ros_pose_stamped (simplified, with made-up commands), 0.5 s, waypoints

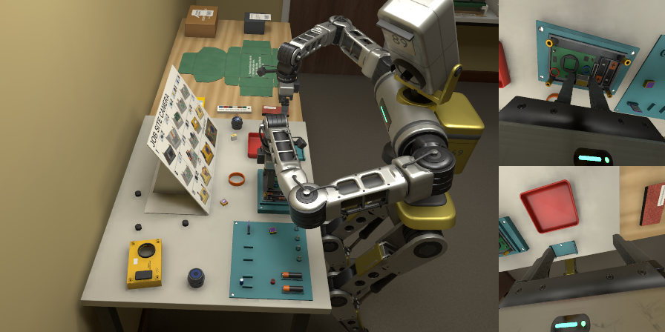R 363 -270 124, 1 0 -100, 1 -100 0, 110. L 403 12 52, 0 0 -100, -1 100 0, 28. Base. Camera 476 947 942, 0 -75 -67, -100 -3 4
right_pose: {position: {x: 0.3625, y: -0.2704, z: 0.1241}, orientation: {x: 1.000, y: 0.004, z: 0.003, w: 0.001}}
right_gripper: {position: 0.1100}
left_pose: {position: {x: 0.4030, y: 0.0118, z: 0.0521}, orientation: {x: 0.005, y: -1.000, z: 0.000, w: 0.002}}
left_gripper: {position: 0.0277}
base: {forward: 0.0000, left: 0.0000, turn_left: 0.000}

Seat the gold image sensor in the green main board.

right_pose: {position: {x: 0.3625, y: -0.2704, z: 0.1240}, orientation: {x: 1.000, y: 0.004, z: 0.003, w: 0.001}}
left_pose: {position: {x: 0.4008, y: 0.0615, z: 0.0812}, orientation: {x: 0.042, y: -0.999, z: 0.000, w: 0.001}}
base: {forward: 0.0001, left: 0.0000, turn_left: 0.000}
